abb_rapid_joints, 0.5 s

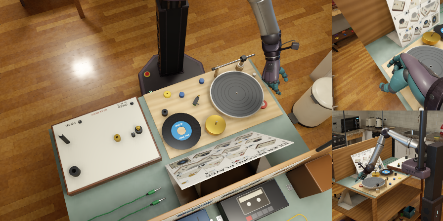R joints -25 71 22 90 54 -43 22, 562 360 114, 32 58 -75, 74 -65 -19, 37, tips 15 11 124, 15 82 126, 6 43 74, -10 40 66, -21 39 59. Torso joints 908. Base. Camera 1055 -263 1161, -42 8 -91, 20 98 0
MoveAbsJ [-24.9,71.1,22.4,89.7,54.0,-42.8,22.3], vmax, fine, tool0;
g_MoveTo 36.5;
Set_thumb [14.8,11.3,124.2];
Set_index [14.8,82.5,125.7];
Set_middle [6.0,43.2,73.8];
Set_ring [-9.9,40.1,66.0];
Set_little [-21.0,39.3,59.3];
Set_torso [908.3];
Set_base [0.0,0.0,0.0];

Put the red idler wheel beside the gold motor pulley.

MoveAbsJ [-27.8,75.2,21.9,71.0,94.5,-47.1,-41.0], vmax, fine, tool0;
Set_thumb [14.8,11.5,124.2];
Set_index [14.9,82.3,125.7];
Set_middle [6.0,43.2,73.9];
Set_ring [-9.9,40.1,66.1];
Set_little [-20.8,39.3,59.2];
Set_base [0.0,-0.2,0.0];
